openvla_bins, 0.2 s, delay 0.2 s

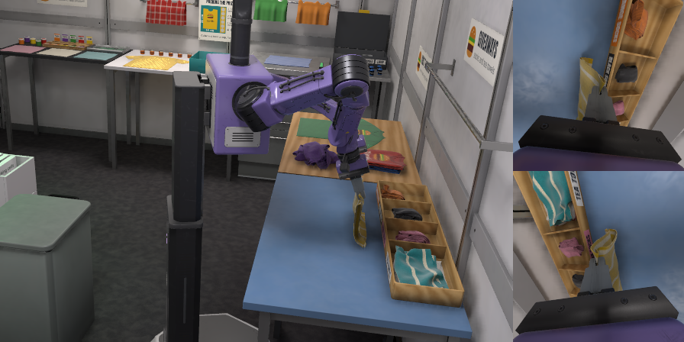R 332 74 1856, 32 90 30, -94 25 24, 3. L 358 3 2038, 32 90 31, 94 -25 -23, 2. Base. Camera 1709, 6 -93 -37

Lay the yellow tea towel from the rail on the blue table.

116 138 134 125 131 119 10 116 138 134 127 132 119 9 128 128 128
